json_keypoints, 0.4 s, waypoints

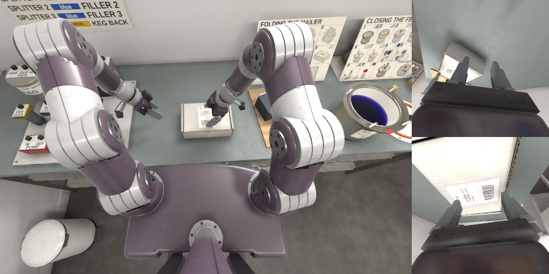R 408 -14 107, 1 41 -91, -100 -8 -5, 90. L 417 216 122, 8 -43 -90, 87 47 -15, 50. Base. Head 0 66. Camera 2 0 781, 40 0 -91, 0 -100 0
{"right": {"points": [406.3, -62.8, 216.5, 462.5, -9.2, 109.8, 353.1, -18.0, 104.3]}, "left": {"points": [407.4, 267.8, 229.6, 447.0, 232.8, 116.3, 386.3, 199.9, 126.8]}, "base": [0.0, 0.0, 0.000], "head": [-0.001, 1.152]}

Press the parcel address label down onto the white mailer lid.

{"right": {"points": [427.0, -26.7, 210.1, 483.6, -20.8, 91.1, 374.1, -29.1, 89.3]}, "left": {"points": [407.7, 268.5, 229.2, 447.3, 233.5, 116.0, 386.6, 200.6, 126.5]}, "base": [-0.1, 0.0, 0.000]}
